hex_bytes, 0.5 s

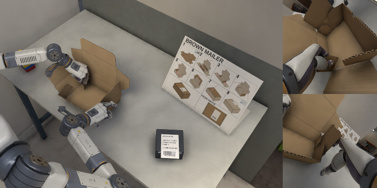R -162 1142 773, 33 89 32, 65 -46 61, 96, tips 15 -12 123, 24 106 124, 6 106 125, -9 40 66, -21 39 59. L -296 1172 999, 9 98 19, -92 1 39, 0, tips 18 -46 123, 16 -57 126, 7 -46 60, -10 -43 56, -22 -42 50. Base. Camera 1219, 0 79 62, 100 0 0

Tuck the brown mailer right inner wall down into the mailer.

A8B9117AC83982F7C6017800800800800800800800800800800800800800800800800800800800800800FFF800800800800800800800800800800800800800800800800800800
